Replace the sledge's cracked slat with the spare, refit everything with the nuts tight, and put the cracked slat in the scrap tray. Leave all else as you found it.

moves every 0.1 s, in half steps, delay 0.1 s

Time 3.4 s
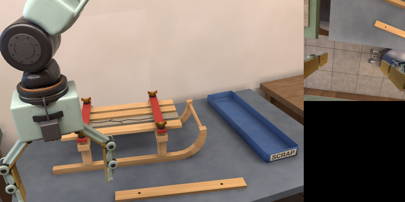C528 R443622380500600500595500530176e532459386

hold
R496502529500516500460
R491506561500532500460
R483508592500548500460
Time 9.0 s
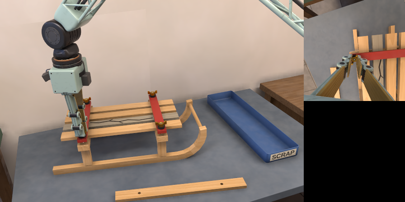C528 R428643475500600500505500600017e514485440

R500500500500414500500
R500500500500414500500
R500500500500416500500
R499500498500416500500
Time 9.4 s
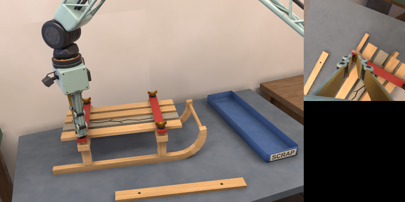C528 R428643475500600500445500584017e514485440

R499500498500416500500
R499500498500414500500
R500500500500414500500
R500500500500414500500
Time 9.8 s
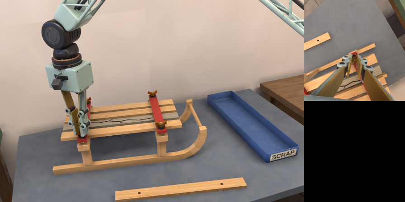C528 R428643475500600500407500536017e514485440

R500500500500416500500
R499500498500416500500
R499498498500416500500
R499498498500416500500
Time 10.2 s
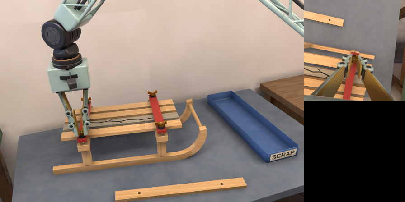C528 R428643475500600500403500476017e514485440

R500498500500416500500
R500498500500414500500
R500498500500420500500
R499498498500450500500
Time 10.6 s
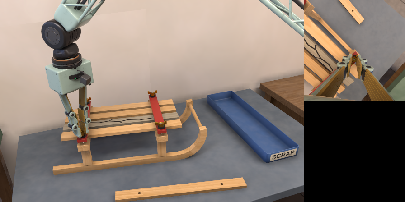C528 R428643475500600500435500424017e514485440

R499498498500482500500
hold
hold
R500500500500504500531
R500500500500514500500
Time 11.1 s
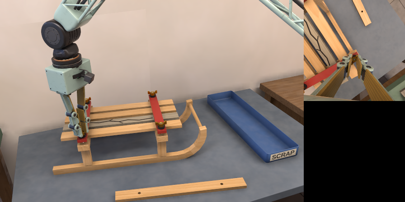C528 R428643475500600500447500415017e514485440

R500500500500542500500
R500500500500568500500
R500500500500582500500
R500500500500586500500
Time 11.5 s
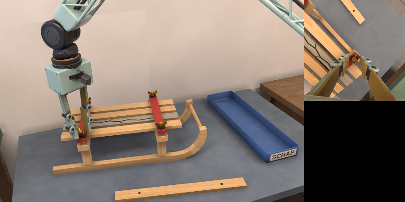C528 R428643475500600501426501432047e514485440

R500500500500584500500
R500500500501584502500
R500500500501584502500
R500498500500584500500
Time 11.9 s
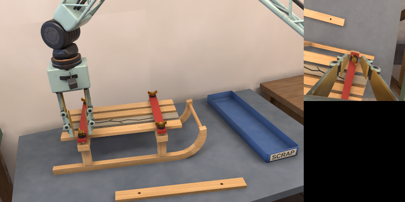C528 R428643475500600501401500488048e514485440

R500500500500584500500
R500500500500584500500
R500500500500584500500
R500500500500584500500
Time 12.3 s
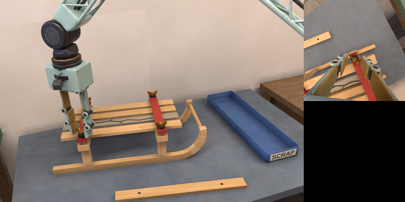C528 R428643474500600501412500547048e514485440

R500500500500584500500
R500500500500584500500
R500500500500584500500
R500502500500584500500
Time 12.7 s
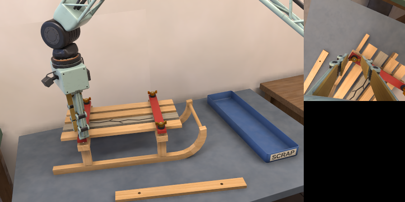C528 R428642475500600501456500590048e514485440

R500500500501584502500
R500500500501584502500
R502498499500584500500
R500500500500584500500
